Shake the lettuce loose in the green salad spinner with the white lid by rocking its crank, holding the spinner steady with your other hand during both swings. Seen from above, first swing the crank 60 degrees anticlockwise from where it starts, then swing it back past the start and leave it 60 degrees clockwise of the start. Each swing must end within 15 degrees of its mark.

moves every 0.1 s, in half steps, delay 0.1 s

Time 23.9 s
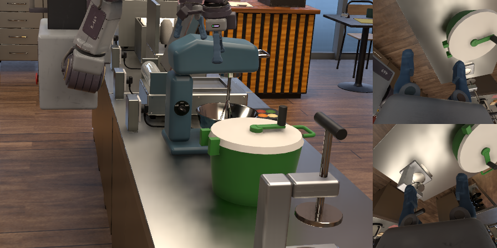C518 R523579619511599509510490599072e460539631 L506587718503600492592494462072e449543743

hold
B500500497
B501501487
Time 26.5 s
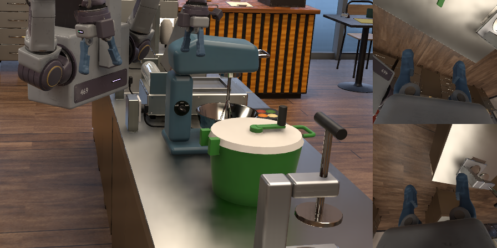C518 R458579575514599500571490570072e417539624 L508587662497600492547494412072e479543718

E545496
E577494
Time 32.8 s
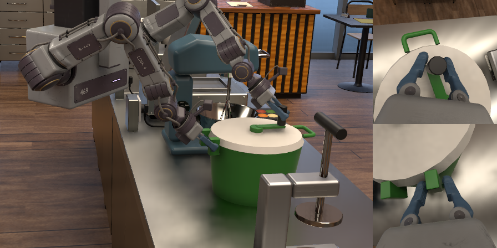C518 R526654667573564522529500404023e463564638 L581637693572567483477500403023e513561738

hold
hold
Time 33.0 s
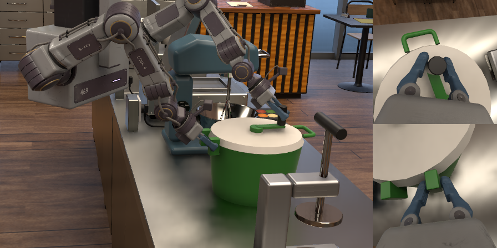C518 R526654667573564522529500404020e463564638 L581637693572567483477500403022e513561738

hold
hold
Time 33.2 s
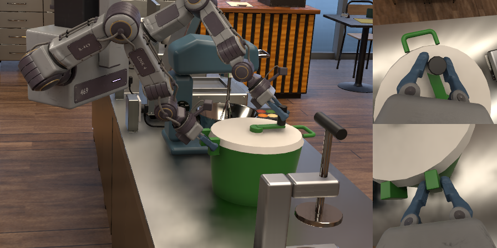C518 R526654667573564522529500404020e463564638 L581637693572567483477500403022e513561738

hold
hold
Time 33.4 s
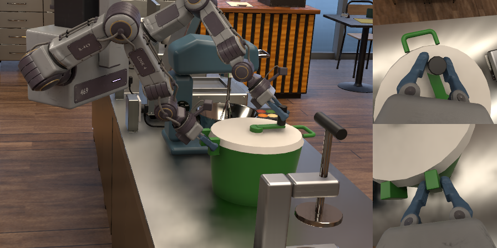C518 R526654667573564522529500404019e463564638 L581637693572567483477500403022e513561738

L500500510500488498500
L495500520500472498500
L488500535500452500500
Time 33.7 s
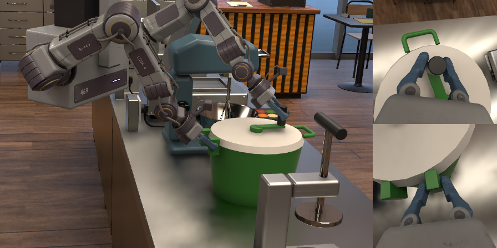C518 R526654667573564522529500404019e463564638 L581637693572567484478500402022e513561738

L480500547500436500500
L472500553502426500500
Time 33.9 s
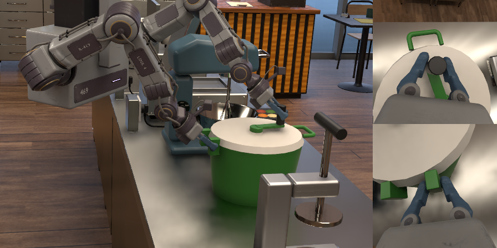C518 R526654667573564522529500404019e463564638 L580637696574567495493499400022e513561734

L466500552502420500500
L458500548504420500500
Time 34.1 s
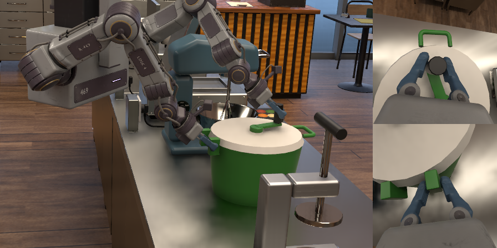C518 R526654667573564522529500404019e463564638 L578637699574567506509499400022e512561731

L454500544504420502500
L450500538502424502500e477522427
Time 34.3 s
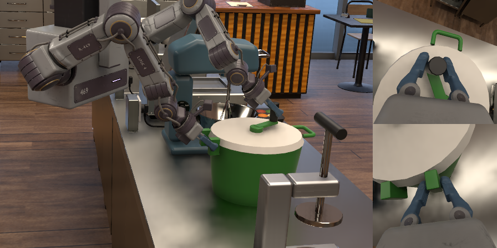C518 R526654667574564522529500404019e463564638 L575637703571567522531499405022e511563726

L453500530502432502500e471518429
L459500520502446500500e469514436
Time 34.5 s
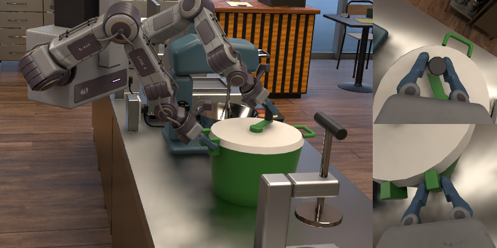C518 R526654667574564522529500404019e463564638 L572637707564567537551499414021e510565721

L469500513502460500500e474512451
L482500507502476500500e483508469
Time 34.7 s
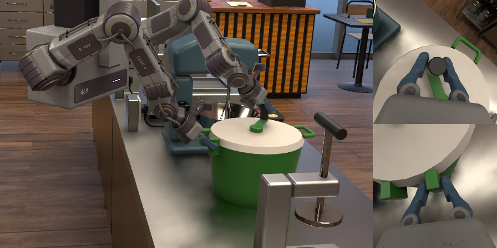C518 R526654667573564522529500404019e463564638 L568637709556567548565499424021e508566715

L490500504
hold
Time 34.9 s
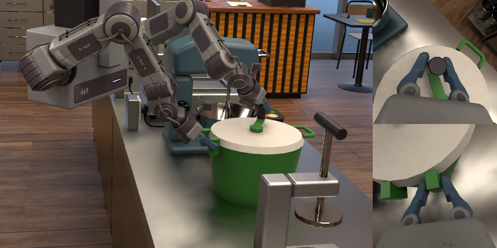C518 R526654667573564522529500404019e463564638 L566637709552567553572499430021e506567712

hold
hold
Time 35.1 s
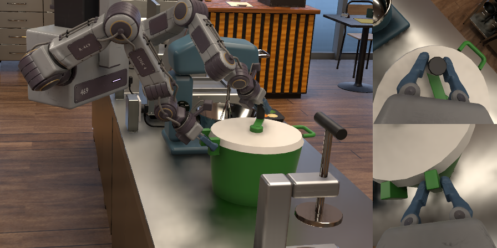C518 R526654667573564522529500404019e463564638 L566637710551567554573499432021e506567711

L508500496502514502500
L520500491502530502500
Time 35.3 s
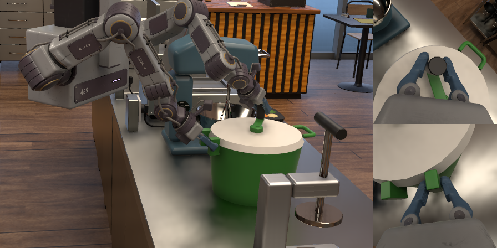C518 R526654667573564522529500404019e463564638 L566637709552567554572499431021e506567712

L537500482500552500500
L545500472500568500500
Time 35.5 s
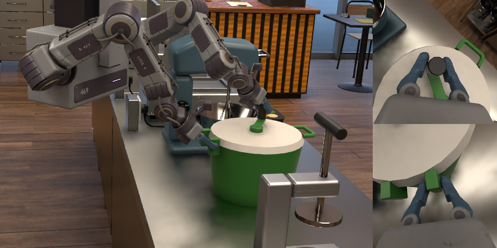C518 R526654667573564522529500404019e463564638 L568637709556567549566500425021e506566712

L550500464500580500500
L548500456500584500500
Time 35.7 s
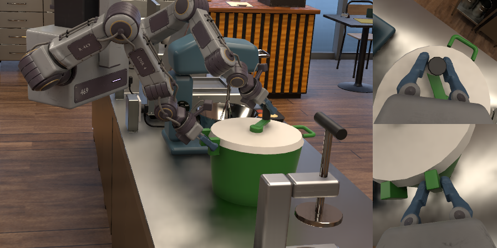C518 R526654667573564522529500404019e463564638 L572637707564567538551500414021e506563715

L542500450500586500500
L537500444500586498500
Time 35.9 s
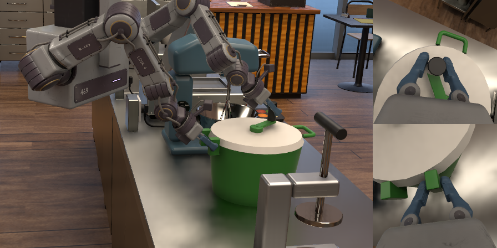C518 R526654667573564522529500404019e463564638 L576637703571567522529501404021e507561720

L531500439498588498500
L523500435498588500500
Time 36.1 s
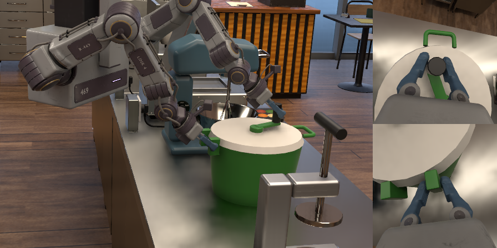C518 R526654667573564522529500404019e463564638 L579637699574567505505501400021e508559724

L515500433496588500500
L507500432496588500500
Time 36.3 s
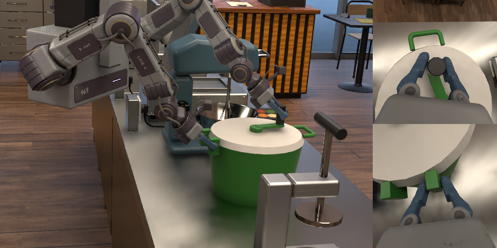C518 R526654667573564522529500404019e463564638 L581637694572568487481502402021e509558729

L497500432496588500500
L489500431496588500500
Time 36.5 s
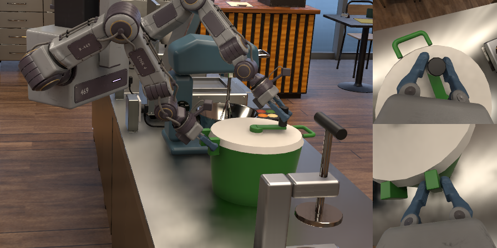C518 R526654667573564522529500404019e463564638 L582637688567568470458501409021e511558734

L481500433496588500500
L475500437496586500500
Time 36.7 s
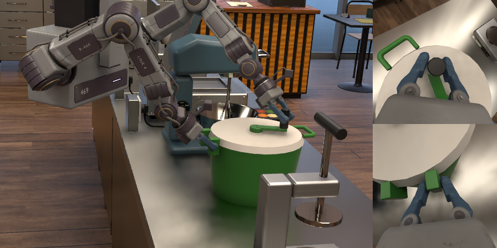C518 R526654667573565522529500404019e463564638 L581637682558568455437501422021e512560737

L469500444496580500500
L468500454496572500500
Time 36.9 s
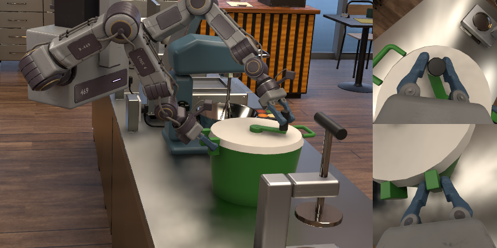C518 R526654667573565522529500404019e463564638 L579637677545568442420501439021e515562739

L470502465498558502500
L475502477498544502500
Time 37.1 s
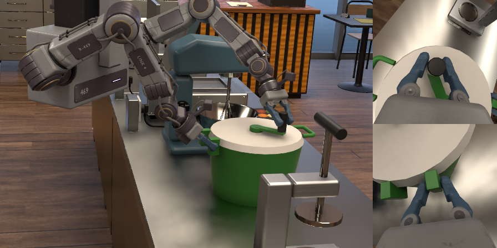C518 R526654667573565522529500404019e463564638 L577637673533567434410501456021e517565739

L485502487498528502500
hold
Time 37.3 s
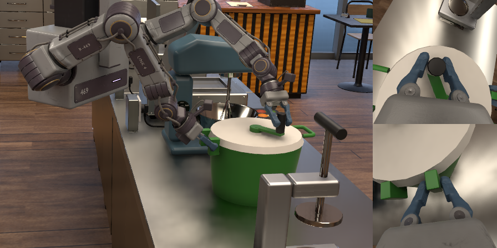C518 R526654667573564522529500404019e463564638 L575637671525567430405501467021e518568739

hold
hold
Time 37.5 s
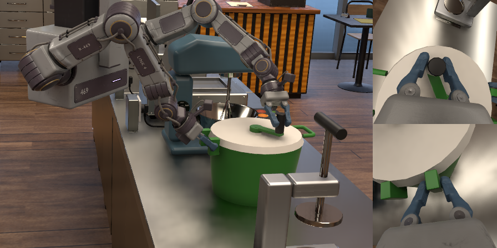C518 R526654667573564522529500404019e463564638 L575637671522567429404500471021e519569740

hold
R500500500500500500529 L498502502500500500527
hold
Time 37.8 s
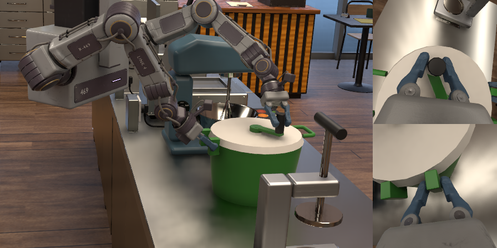C518 R526654667573564522529500404019e463564638 L575637671522567429404500471021e519569740

hold
hold
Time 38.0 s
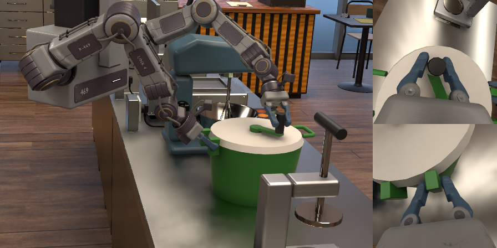C518 R526654667573564522529500404025e463564638 L574637671522567429404500471024e519569740

R500500502
hold
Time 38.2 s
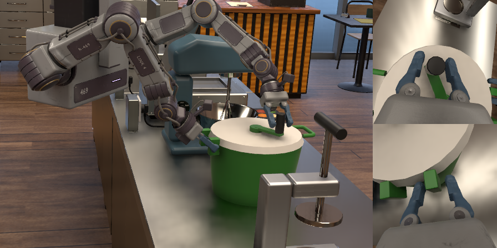C518 R526654667573564522529500404040e463564638 L574637671522567429404500471040e519569740

hold
hold
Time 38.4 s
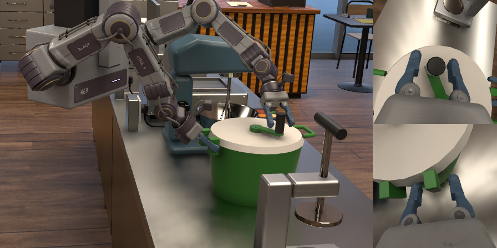C518 R526654667573564522529500404048e463564638 L574637671522567429404500471048e519569740

R498498504 L500496504
R484484499 L495484518
R464468492 L490466536
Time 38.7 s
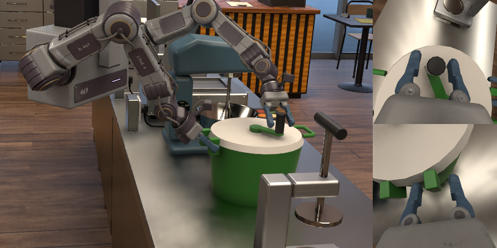C518 R526654667573564522529500404048e463564638 L574637671522567429404500471048e519569740

R441448483 L483446557
R425436476 L479432573
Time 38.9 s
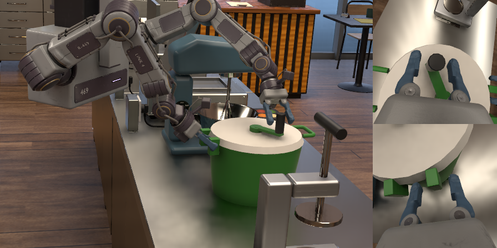C518 R524652667573564522529500404048e461561637 L574635673522567429404500471048e518567742

R423434478 L476430575
R429440481 L479436567
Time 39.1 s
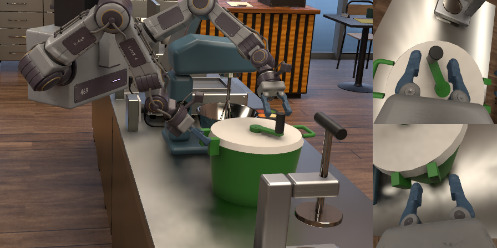C518 R518646665573564522529500404048e456556636 L572630679522567429404501471048e515562746

R453460486 L486458545
R474480493 L493478524
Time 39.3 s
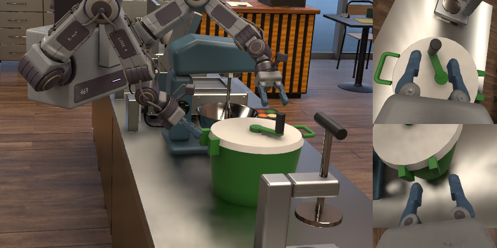C518 R511640663573564522529500404048e448549633 L570623686522566429404501471048e510556753

L498492510
hold
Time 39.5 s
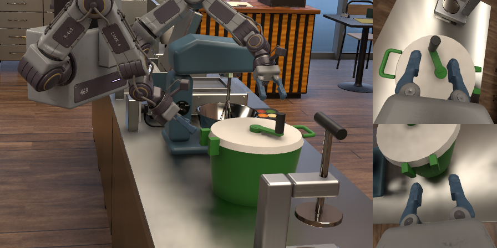C518 R509639662573564522529500404048e447548633 L569622688522566429404500471048e510556753

hold
hold
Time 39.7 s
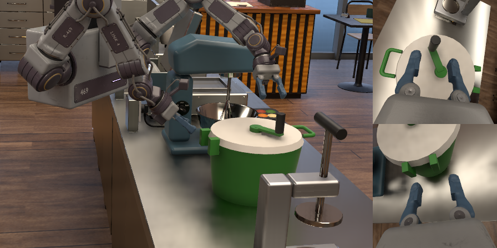C518 R509639662573564522529500404048e447548633 L569621688522567429404500471048e510556754

hold
hold
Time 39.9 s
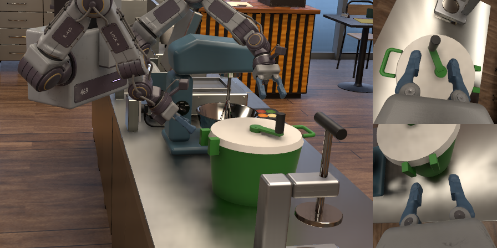C518 R509639662573564522529500404048e447548633 L569621688522567429404500471048e510556754

hold
hold
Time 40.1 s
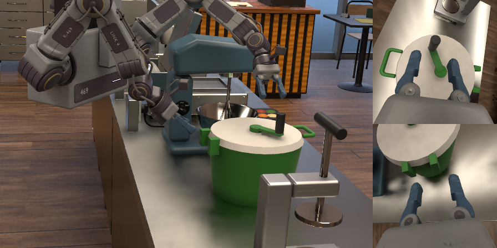C518 R509639662573564522529500404048e447548633 L569621688522567429404500471048e510556754

hold
hold
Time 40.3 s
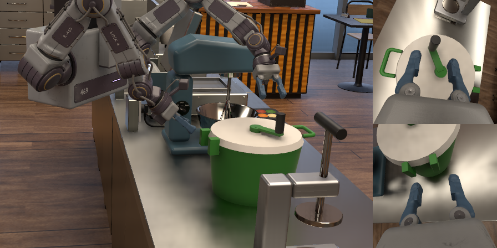C518 R509639662573564522529500404048e447548633 L569621688522567429404500471048e510556754

hold
hold
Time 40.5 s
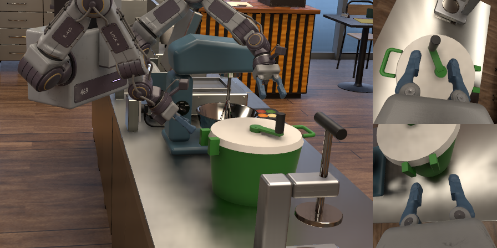C518 R509639662573564522529500404048e447548633 L569621688522567429404500471048e510556754

done
